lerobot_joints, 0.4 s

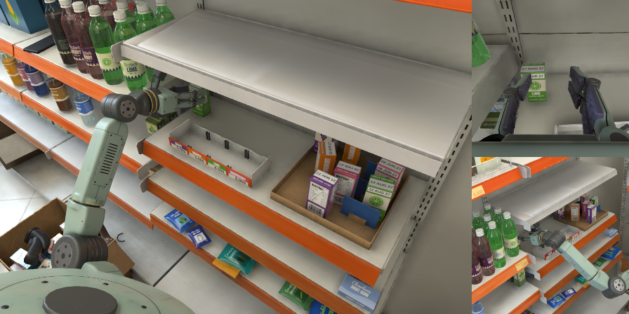R joints -62 91 49 77 82 59 15, 909 172 881, 85 -45 -29, -47 -88 0, 63. Torso joints 281. Base. Camera 70 -172 1417, 72 19 -67, 22 -97 -4
{"j1.pos": -61.8, "j2.pos": 90.7, "j3.pos": 49.1, "j4.pos": 76.8, "j5.pos": 81.8, "j6.pos": 58.6, "j7.pos": 14.9, "grip.pos": 53, "t1.pos": 281.0, "forward.pos": 0.0, "left.pos": 0.0, "turn_left.pos": 0.0}

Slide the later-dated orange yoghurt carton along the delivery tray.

{"j1.pos": -61.3, "j2.pos": 88.1, "j3.pos": 45.9, "j4.pos": 85.2, "j5.pos": 73.3, "j6.pos": 63.8, "j7.pos": 18.0, "grip.pos": 53, "t1.pos": 281.0, "forward.pos": -0.1, "left.pos": 0.0, "turn_left.pos": 0.0}
